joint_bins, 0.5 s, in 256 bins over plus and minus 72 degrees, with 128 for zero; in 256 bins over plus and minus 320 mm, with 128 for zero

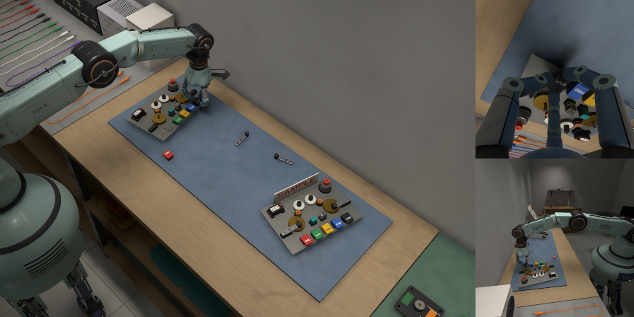R joints 96 74 35 7 73 162, -76 -701 900, 3 2 -100, -18 98 2, 21, tips 0 -11 145, 20 10 146, -20 10 146. Torso joints 310. Base. Camera -1022 118 2085, 43 -47 -77, -72 -69 2

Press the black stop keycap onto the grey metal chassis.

128 129 128 128 128 128 11 128 130 127 126 127 126 130 127 127 128 128 128 128
